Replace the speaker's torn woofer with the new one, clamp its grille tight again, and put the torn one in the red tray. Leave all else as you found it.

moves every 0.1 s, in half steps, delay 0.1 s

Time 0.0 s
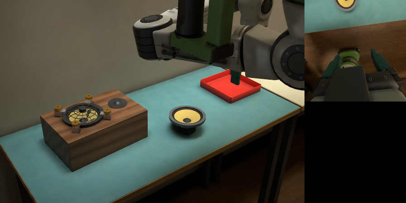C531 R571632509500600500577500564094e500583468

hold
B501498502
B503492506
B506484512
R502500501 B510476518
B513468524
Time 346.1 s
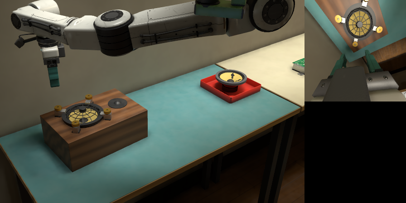C531 R417647530500600500530500405060e476582473

hold
hold
hold
hold
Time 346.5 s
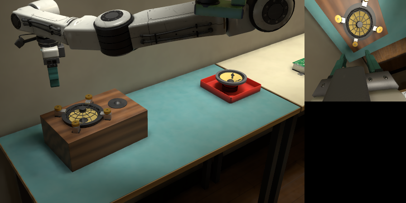C531 R417647530500600500530500405060e476582473

done
